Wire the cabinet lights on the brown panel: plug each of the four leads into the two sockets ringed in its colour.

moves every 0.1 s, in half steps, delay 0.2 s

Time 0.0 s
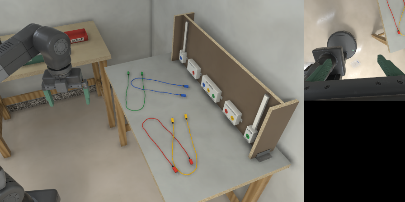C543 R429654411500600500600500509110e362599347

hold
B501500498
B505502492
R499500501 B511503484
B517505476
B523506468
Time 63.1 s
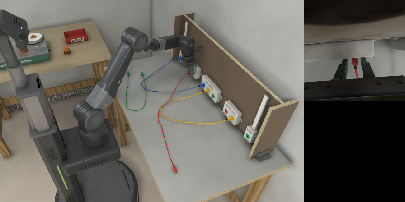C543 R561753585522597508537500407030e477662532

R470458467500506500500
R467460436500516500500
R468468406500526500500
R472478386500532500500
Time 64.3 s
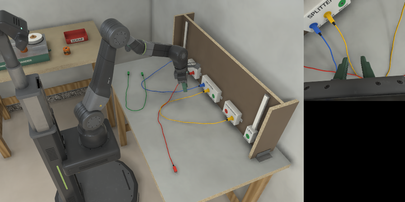C543 R545740524524597495478500402030e457636499

R474500376500536500500
R474504374498536499500
R474506374498538499500
R475508376498538499500
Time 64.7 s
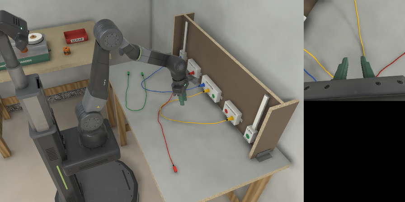C543 R539740496521597489452500412030e452632489

R475510376497536501500
R474514374497536501500
R474514374500536500500
R475514376500536500500
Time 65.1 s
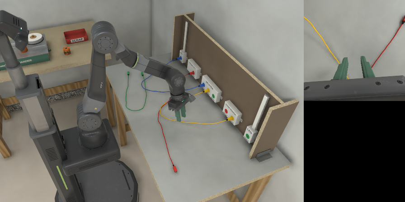C543 R535743472517597484432500427030e450631483

R475518376498536499500
R475520376498536499500
R478518382498534499500
R479518389497532501500
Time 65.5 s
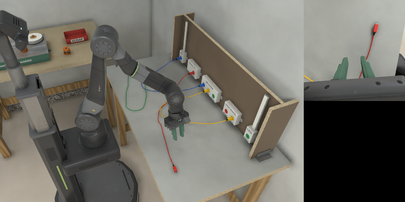C543 R529747441512597480413501451030e453632473

R483516407497528501500
R488512433498520499500
R494504461498510499500
R497500486
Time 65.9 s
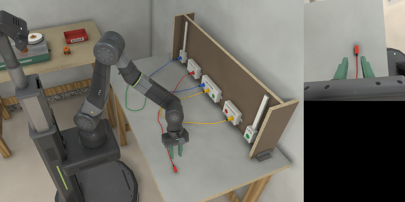C543 R525751421507597477405500470030e458634466

R499500497
hold
R499498502500502500500
hold
R499498502500500500500
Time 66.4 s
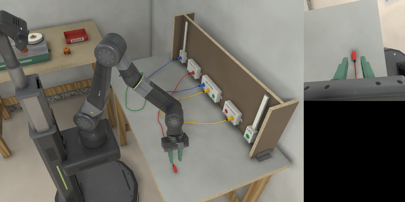C543 R525751419507597477404500471030e459634465

R497512501
R497536501
R499554502
R502560501
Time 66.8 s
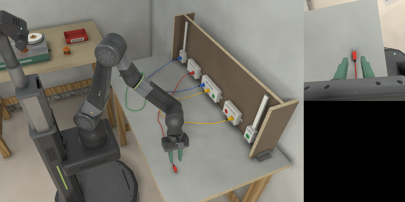C543 R525753419507597477404500472030e461635464

R500556500
R497546501
R497528501
R497510501
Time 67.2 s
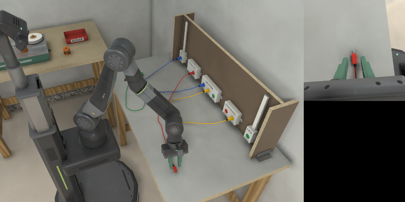C543 R525764419506597477404500472030e468639463

hold
R499498502
R499498502500500500470
hold
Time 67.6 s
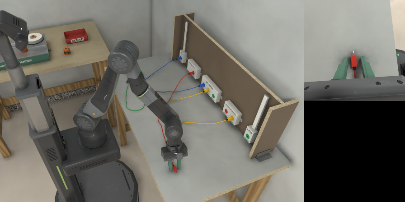C543 R525768419507597477404500472030e471640462

hold
hold
hold
hold
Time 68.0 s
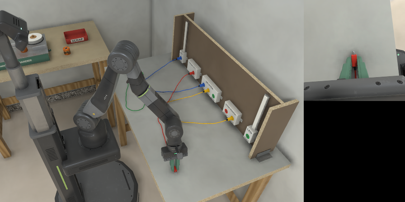C543 R525768419507597477404500472012e471640462

R497490501
R497472501
R499452502
R499438502
R497434501
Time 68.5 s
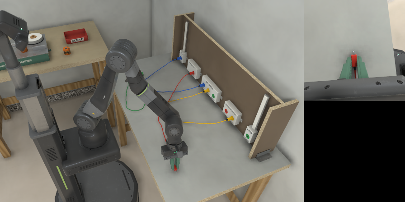C543 R525764419507597477404500472012e469639462

R497444501
R500462500
R500484500
hold
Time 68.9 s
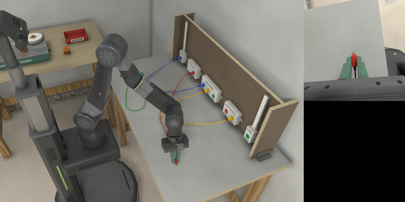C543 R525752419507597477404500472012e460635465

hold
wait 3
R499500504
R498500506
R499498504
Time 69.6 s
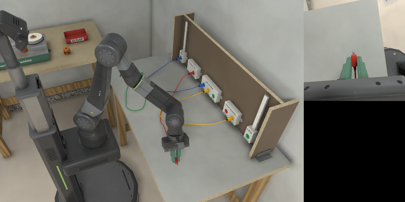C543 R525751419507597477404500472012e459634465

hold
hold
R511494517500490500500
R526488538500476500500
R541484559500462500500
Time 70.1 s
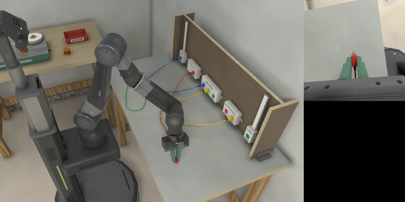C543 R525751420507597477404500471012e459634466

R552480574500452500500
R563478585500444500500
R567480593503440499500
R570482594503438499500
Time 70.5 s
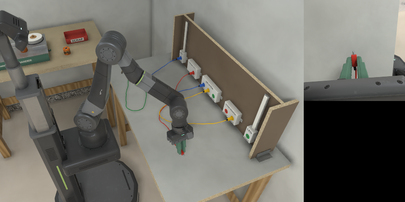C543 R535747434513597480418499443012e459634471

R570484594500438500500
R570490594500438500500
R570496596502438501500
R569500594503438499500
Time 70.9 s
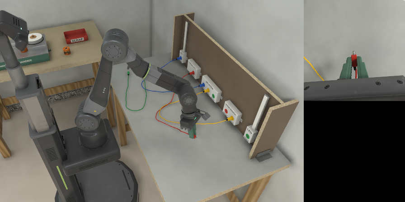C543 R551744455520597488453499412012e464636477

R569508594503438499500
R569514594500438500500
R569518592500440500500
R566520578502450501500
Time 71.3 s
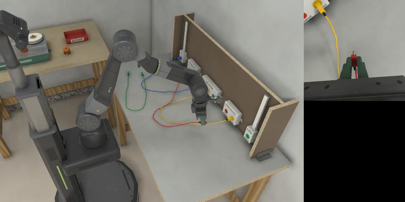C543 R564744473523597498493500400012e472640481

R562520561503464499500
R557520546501476498500
R552520538501486498500
R545520526501494498500
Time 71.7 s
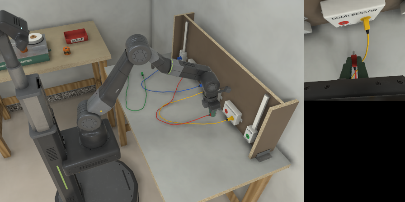C543 R579749490521597507530500405012e484649487

R535516516500498500500
R519506507
hold
hold
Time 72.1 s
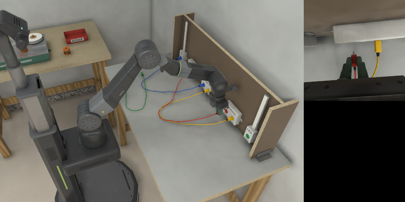C543 R590754497521597508537500407012e494657491

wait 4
R498498499
hold
hold
R498498499
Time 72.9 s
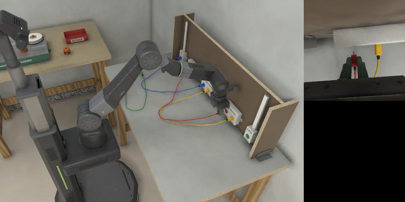C543 R591754497521597508537500407012e494657491

R500498500
R504498501
R507498503
R507498503501498498500
R507498503
R507498503
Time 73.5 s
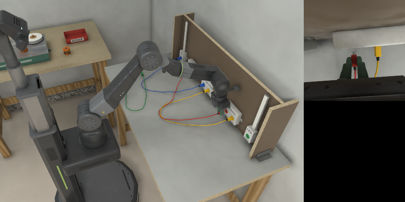C543 R592754497521597509537500407012e495658491

R507498505
R507498505
R507500503
R509500504
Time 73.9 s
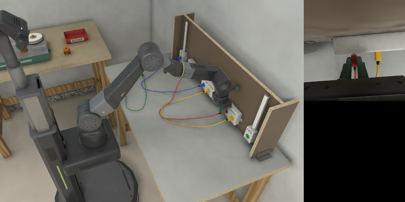C543 R594754498522597509537500407012e496659491

R511500504
R513500505
R517500507
R519500507
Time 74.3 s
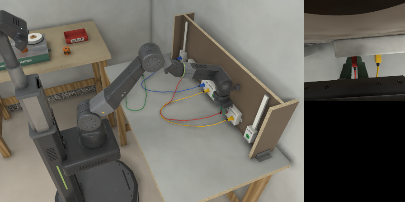C543 R595754498520598509537500407012e497661492

R520500508
R517500507
hold
R515500506
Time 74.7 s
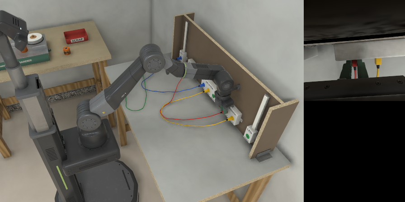C543 R596754499520598509537501407012e498662492

R511500504
R507500503
R504500501
R502500501
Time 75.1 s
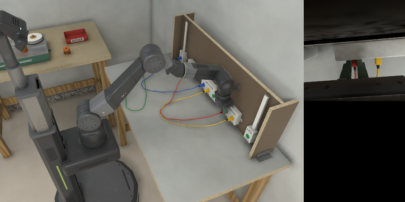C543 R596754499520598509537501407012e498662492

R497500501
R496500500
hold
hold
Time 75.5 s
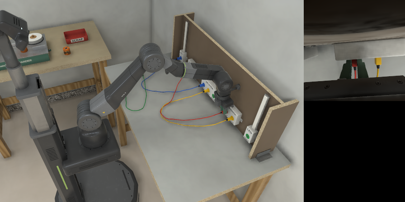C543 R596754499522597509537500407012e497661492

R496500499500500500518
hold
hold
hold
hold
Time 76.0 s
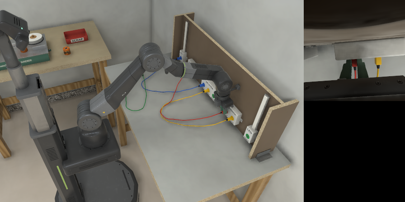C543 R596754499522597509537500407026e497661492

hold
R492486499
R478468496
R457458505500494500500
R437460529500486500500
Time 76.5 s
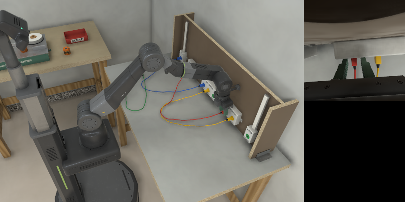C543 R594752498522597509537500407030e495658491

R423468558500478500500
R415476579500470500500
R410482587499466502500
R409484589499464502500
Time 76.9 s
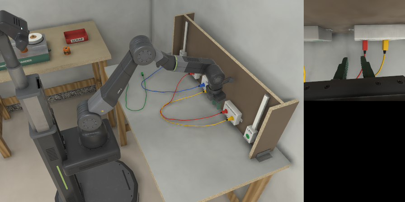C543 R580744507521597512549500413030e482648494

R410484587500464500500
R410486587500466500500
R409490589500466500500
R409494589502466501500
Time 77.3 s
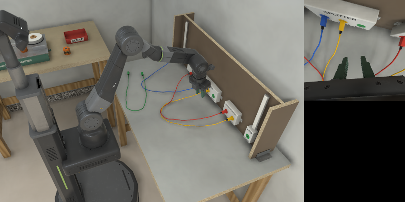C543 R563742524518597516568500427030e472642497

R410498587502466501500
R410500587500464500500
R409504589499464502500
R410506587501466503500
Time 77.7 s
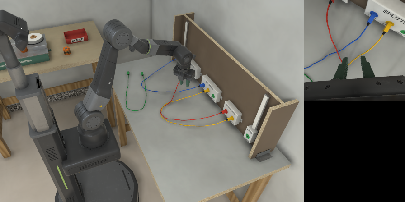C543 R541740545512597520586499450030e458637503

R410510587502466501500
R410512587502466501500
R410514587502466501500
R413516586502466501500
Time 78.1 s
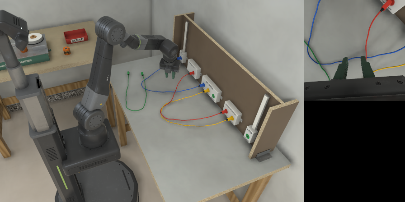C543 R523742563507597522596500471030e452636507

R413518586500466500500
R413520586500466500500
R414518582502466501500
R421518576502468501500
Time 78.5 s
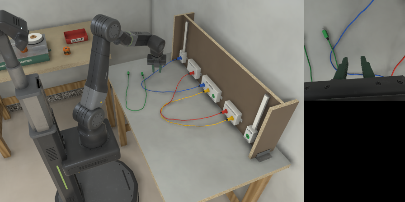C543 R503746582501597523600500497030e447638515

R435514562502474501500
R453512544501482503500
R473506524502490501500
R490500509
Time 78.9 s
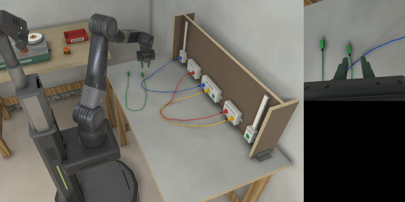C543 R485751600495597523598500522030e442641525

hold
R499498497
hold
hold
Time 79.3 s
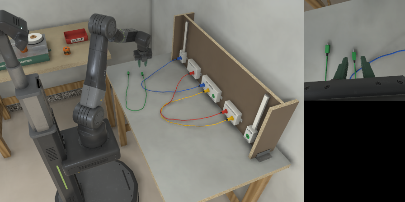C543 R482751602494597523597500525030e442642526

hold
R500498496
hold
R501498496
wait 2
R497522497
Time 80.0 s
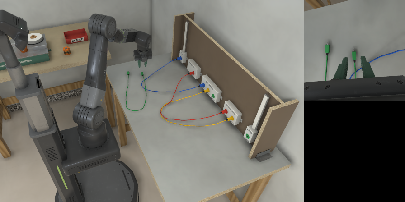C543 R483751602494597523597500525030e442641526

R496548499
R498560499500502500500
R499560497
R499550497
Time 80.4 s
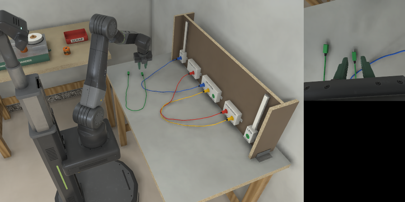C543 R482758602494597523597500525030e443644530

R499538497
R499520497
hold
R499498497500500500470
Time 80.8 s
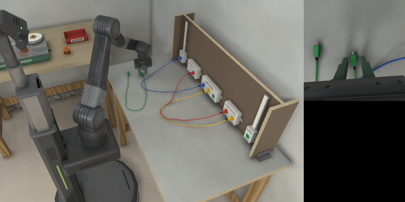C543 R482769602494597523597500524030e445648534

hold
hold
hold
hold
hold
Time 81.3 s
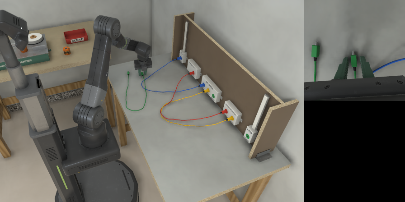C543 R482769602494597523597500524012e445648534

R499496497
R499482497
R500462500
R500444500
R499434497
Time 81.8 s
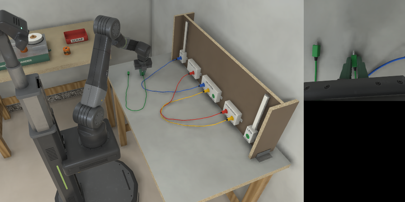C543 R482767602494597523597500524012e445647533

R499436497
R499450497
R499474497
hold
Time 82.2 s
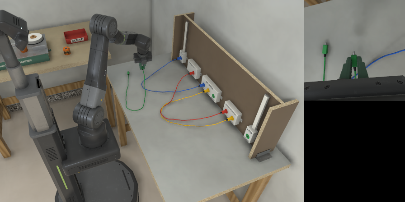C543 R482753602494597523597500524012e442642526

hold
R512488481500504500500
R529476460500510500500
R545468434500516500500
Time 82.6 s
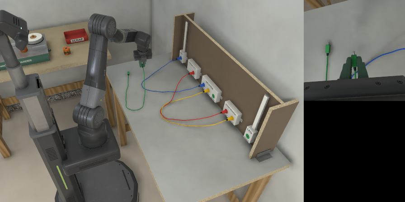C543 R482751602494597523597500524012e441641526

R559468416500522500500
R568474402500526500500
R573484396500528500500
R576490394500528500500
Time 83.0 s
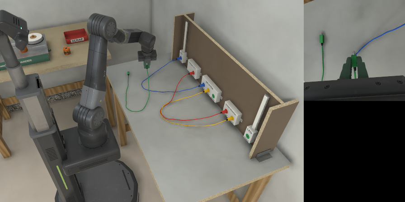C543 R492745589497597524599500512012e443637516

R576492394501528498500
R574494394499528497500
R574494394498528499500
R574496394498528499500
